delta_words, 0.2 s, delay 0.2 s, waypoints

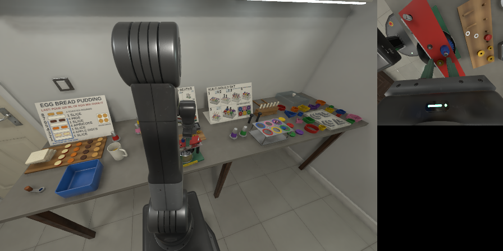R -4 542 496, -1 100 0, 8 0 100, 32. Base. Camera 685, 0 65 76, 100 0 0

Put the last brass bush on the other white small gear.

R left 1 up 2 away 1 tipaway 0 B500499500
